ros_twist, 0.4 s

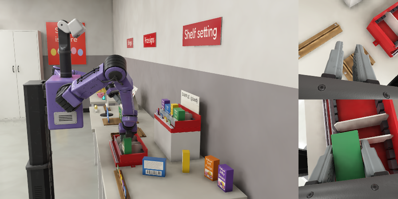R 361 -66 135, 0 64 -76, 100 0 0, 44. L 402 432 249, 49 -50 -71, -71 -70 0, 20. Base. Camera 132 -1560 628, 23 96 -18, 97 -24 0

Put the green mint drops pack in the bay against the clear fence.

right_twist: {linear: {x: -0.008, y: 0.000, z: -0.049}, angular: {x: 0.00, y: 0.00, z: 0.00}}
right_gripper: {position: 0.038}
left_twist: {linear: {x: 0.000, y: 0.000, z: 0.000}, angular: {x: 0.00, y: 0.00, z: 0.00}}
left_gripper: {position: 0.020}
cmd_vel: {linear: {x: 0.000, y: 0.000}, angular: {z: 0.000}}
